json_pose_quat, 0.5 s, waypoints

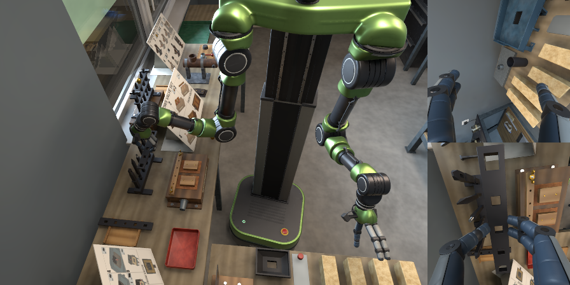R 256 -583 238, 0 2 -100, -16 99 2, 25, tips 0 -22 145, 12 21 147, -12 21 146. L 469 358 225, 78 28 -56, -50 -27 -83, 126, tips 0 75 145, 12 -74 147, -12 -74 147. Base. Camera 915 0 1214, -60 -23 -77, -29 96 -6
{"right": {"position": [0.256, -0.583, 0.238], "rotation": [0.000, 0.081, -0.997, -0.010], "gripper": 0.025, "thumb": [0.000, -0.022, 0.145], "index": [0.012, 0.021, 0.147], "middle": [-0.012, 0.021, 0.146]}, "left": {"position": [0.469, 0.358, 0.225], "rotation": [0.372, -0.742, 0.478, -0.286], "gripper": 0.126, "thumb": [0.000, 0.075, 0.145], "index": [0.012, -0.074, 0.147], "middle": [-0.012, -0.074, 0.147]}, "base": [0.000, 0.000, 0.000]}

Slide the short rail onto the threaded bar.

{"right": {"position": [0.268, -0.645, 0.235], "rotation": [-0.002, 0.079, -0.997, -0.009], "gripper": 0.011, "thumb": [0.000, 0.009, 0.130], "index": [0.012, -0.008, 0.134], "middle": [-0.012, -0.008, 0.133]}}
